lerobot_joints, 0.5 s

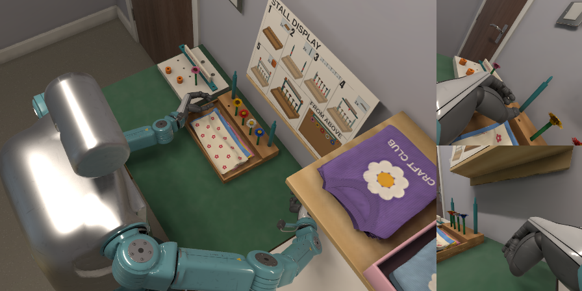R joints 76 35 -121 51 44 40 85, 611 -190 77, 8 74 -67, 90 24 37, 0, tips 21 44 80, 18 47 124, 6 44 75. L joints 3 8 -10 95 -66 -32 158, 561 269 96, 93 -30 -21, -30 -95 0, 17, tips 15 -31 124, 21 -63 126, 4 -63 125. Torso joints 315. Base. Camera 64 -550 1399, 28 42 -86, 85 -53 2
{"right_j1.pos": 76.1, "right_j2.pos": 34.9, "right_j3.pos": -121.3, "right_j4.pos": 50.7, "right_j5.pos": 44.2, "right_j6.pos": 39.7, "right_j7.pos": 84.8, "right_grip.pos": 0, "right_thumb_x.pos": 21.1, "right_thumb_y.pos": 43.8, "right_thumb_z.pos": 80.4, "right_index_x.pos": 17.7, "right_index_y.pos": 47.4, "right_index_z.pos": 124.4, "right_middle_x.pos": 5.7, "right_middle_y.pos": 43.5, "right_middle_z.pos": 74.9, "left_j1.pos": 3.1, "left_j2.pos": 8.0, "left_j3.pos": -10.3, "left_j4.pos": 94.6, "left_j5.pos": -65.7, "left_j6.pos": -31.9, "left_j7.pos": 158.4, "left_grip.pos": 18, "left_thumb_x.pos": 14.6, "left_thumb_y.pos": -31.1, "left_thumb_z.pos": 124.2, "left_index_x.pos": 20.9, "left_index_y.pos": -63.0, "left_index_z.pos": 125.6, "left_middle_x.pos": 4.4, "left_middle_y.pos": -63.2, "left_middle_z.pos": 125.2, "t1.pos": 314.6, "forward.pos": 0.0, "left.pos": 0.0, "turn_left.pos": 0.0}

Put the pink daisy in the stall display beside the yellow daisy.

{"right_j1.pos": 76.2, "right_j2.pos": 35.0, "right_j3.pos": -121.3, "right_j4.pos": 50.8, "right_j5.pos": 44.2, "right_j6.pos": 39.7, "right_j7.pos": 84.7, "right_grip.pos": 0, "right_thumb_x.pos": 21.1, "right_thumb_y.pos": 43.9, "right_thumb_z.pos": 80.5, "right_index_x.pos": 17.7, "right_index_y.pos": 47.4, "right_index_z.pos": 124.7, "right_middle_x.pos": 5.7, "right_middle_y.pos": 43.5, "right_middle_z.pos": 74.8, "left_j1.pos": 0.6, "left_j2.pos": 11.5, "left_j3.pos": -2.9, "left_j4.pos": 95.2, "left_j5.pos": -64.3, "left_j6.pos": -31.6, "left_j7.pos": 161.7, "left_grip.pos": 18, "left_thumb_x.pos": 14.6, "left_thumb_y.pos": -31.2, "left_thumb_z.pos": 124.2, "left_index_x.pos": 20.9, "left_index_y.pos": -63.6, "left_index_z.pos": 125.4, "left_middle_x.pos": 4.4, "left_middle_y.pos": -63.3, "left_middle_z.pos": 125.2, "t1.pos": 314.3, "forward.pos": -0.1, "left.pos": 0.0, "turn_left.pos": 0.0}
